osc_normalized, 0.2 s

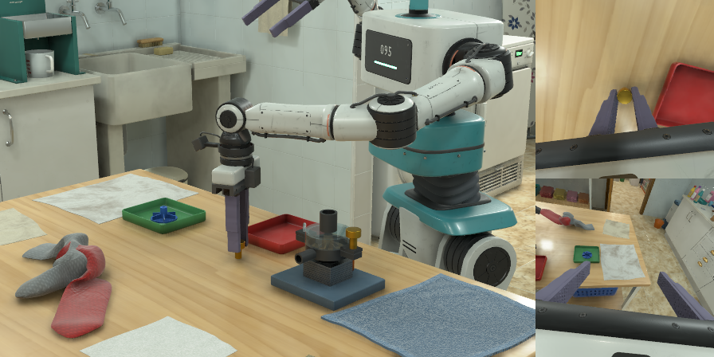R 300 -361 394, 84 7 -54, 14 -98 10, 128. L 561 159 35, 0 1 -100, -70 -71 0, 27. Base. Camera 1131 1721 668, -36 -89 -29, -93 38 -1

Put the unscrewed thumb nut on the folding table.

[0.000, 0.000, 0.000, 0.000, 0.000, 0.000, -1.00, -0.001, 0.002, -0.018, 0.000, 0.000, 0.000, 0.71, 0.000, 0.000, 0.000]
